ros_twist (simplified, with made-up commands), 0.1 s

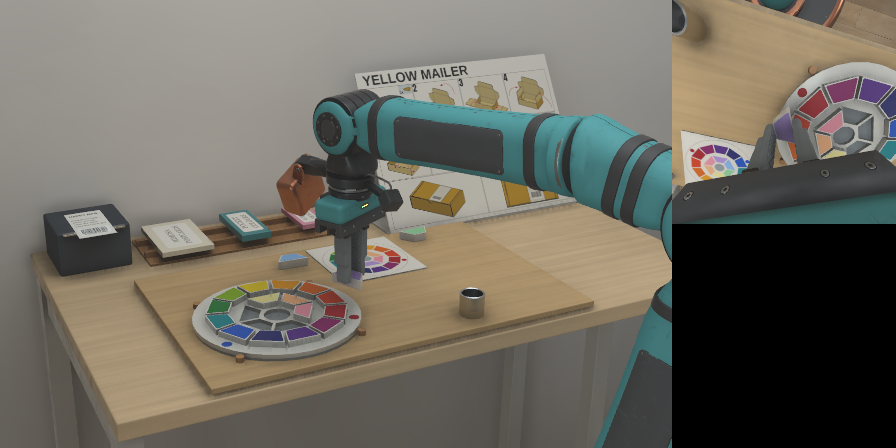R 370 256 74, 1 -1 -100, -74 67 -1, 24. Camera -981 401 667, 93 -8 -36, -9 -100 0

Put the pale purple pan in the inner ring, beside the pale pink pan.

twist: {linear: {x: -0.106, y: 0.159, z: -0.013}, angular: {x: 0.02, y: -0.03, z: 1.79}}
gripper: {position: 0.000}
